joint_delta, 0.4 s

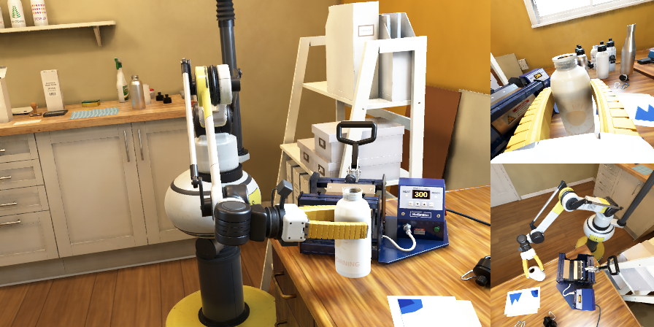R joints 49 66 131 82 94 89, 671 -349 162, 70 70 -14, 71 -70 0, 72. Torso joints 26. Camera 1022 -1221 574, -56 78 -28, 82 56 -7

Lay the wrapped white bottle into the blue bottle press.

R524466514484526475490
